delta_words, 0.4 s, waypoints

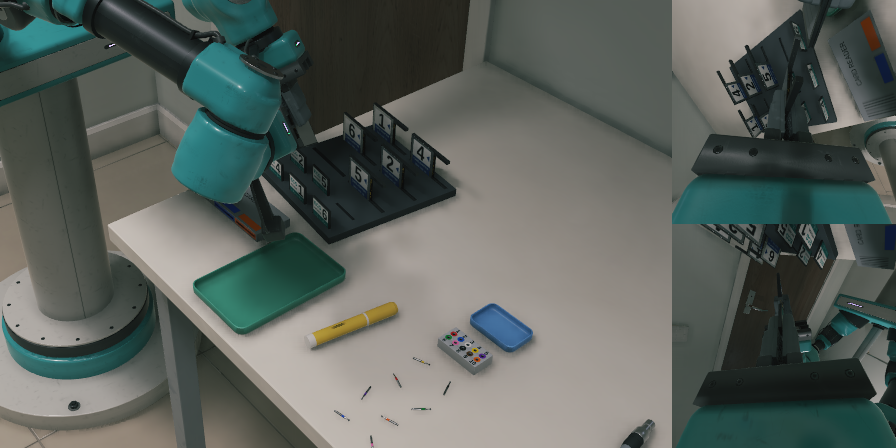R -68 655 1004, 26 43 86, -85 52 0, 3. L -44 681 1100, 46 84 -28, -86 51 9, 4. Camera 811, 1 62 79, 100 -1 0

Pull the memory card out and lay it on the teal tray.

R left 16 down 31 near 55 tipnear 19 ccw 3 tipright 8 close 3 L left 3 down 6 near 29 tipaway 7 cw 11 tipright 6 close 4
